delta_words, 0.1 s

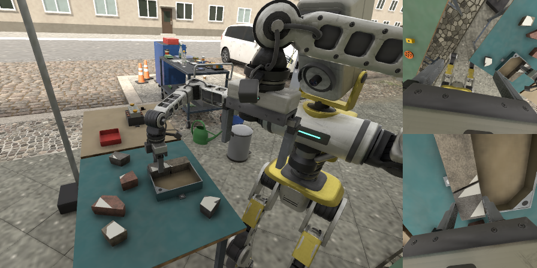R -152 524 676, 0 100 0, 46 0 -89, 55. L 107 209 335, 0 100 0, -73 0 68, 110. Base. Camera 582, 2 48 88, 100 -5 0

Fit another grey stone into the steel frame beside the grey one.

R down 2 tipaway 0 close 10 L right 0 B500500500
